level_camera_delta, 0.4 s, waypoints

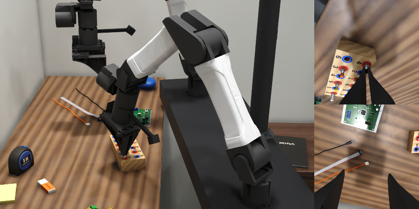R -167 596 1542, -1 100 -1, 13 -1 -99, 75. L -88 727 1258, -24 94 24, -71 0 -70, 5. Camera 784, 0 42 91, 100 0 0

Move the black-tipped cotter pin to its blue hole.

R500500500 L500498500500501500495
